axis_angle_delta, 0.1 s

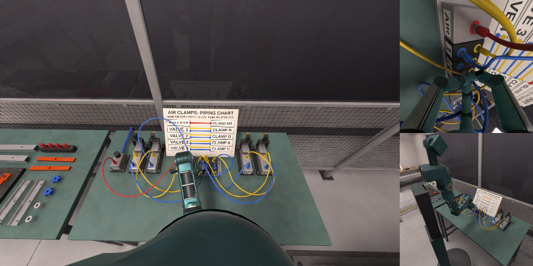R 493 113 97, 64 -21 -74, 71 -21 67, 0, tips 0 1 147, 10 6 150, -10 6 150. Base. Head 13 51. Camera 104 17 869, 61 14 -78, 22 -97 0

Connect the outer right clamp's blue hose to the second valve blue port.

position: 0.1 0.0 -0.2; gripper: 3.3; thumb: 0.0 2.1 -1.7; index: -3.3 -1.9 -3.0; middle: 3.3 -1.9 -3.0
head: 0.1 0.0
